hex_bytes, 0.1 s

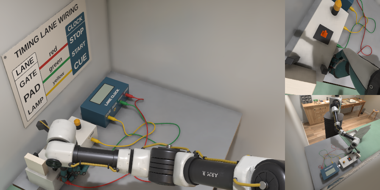R -242 1003 677, -31 87 -39, 53 50 68, 4, tips 14 36 124, 23 52 125, 6 57 126, -10 41 62, -21 39 56. Base. Camera 1052, 0 68 73, 100 -1 0

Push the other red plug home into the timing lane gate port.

800800800800800800C9D7FF7AB80080B8877FE8008567F68017FF80D800800800800800800
